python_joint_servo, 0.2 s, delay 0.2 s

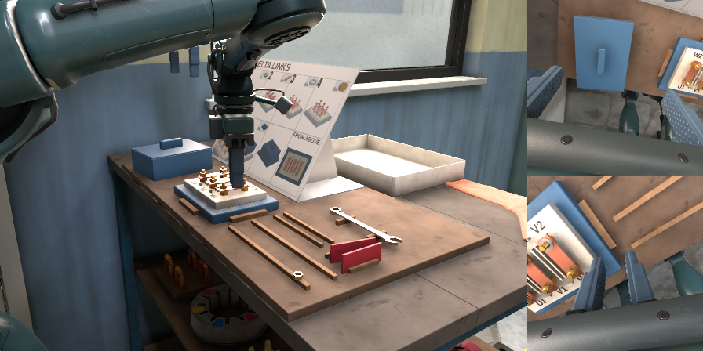R joints 105 19 -110 97 -78 74 95, 441 -41 103, 1 0 -100, -36 -93 -1, 23. L joints 108 52 -89 83 -81 106 -147, 498 321 266, 0 0 -100, 0 -100 0, 110. Torso joints 386. Base. Camera 79 -711 355, 50 81 -31, 85 -53 0
right.servo_j([1.827, 0.339, -1.917, 1.701, -1.361, 1.283, 1.656])
right.gripper.move(0.023)
left.servo_j([1.882, 0.905, -1.547, 1.454, -1.405, 1.858, -2.565])
left.gripper.move(0.110)
torso.move(0.386)
base.move(0.000, 0.000, 0.000)

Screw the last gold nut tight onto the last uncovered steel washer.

right.servo_j([1.839, 0.640, -1.951, 1.882, -1.422, 1.298, 1.269])
